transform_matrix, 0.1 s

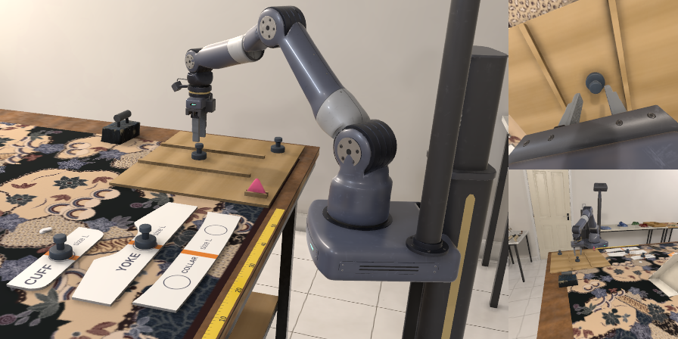R 455 -438 82, 0 1 -100, -29 -96 -1, 44. Base. Camera 381 1291 614, -5 -94 -35, -100 4 4
matrix: 0.958 -0.286 0.000 0.455 -0.286 -0.958 0.009 -0.438 -0.003 -0.009 -1.000 0.082; gripper: 0.044
base: 0.000 0.000 0.000

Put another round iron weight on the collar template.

matrix: 0.958 -0.286 0.001 0.454 -0.286 -0.958 0.003 -0.445 0.000 -0.003 -1.000 0.079
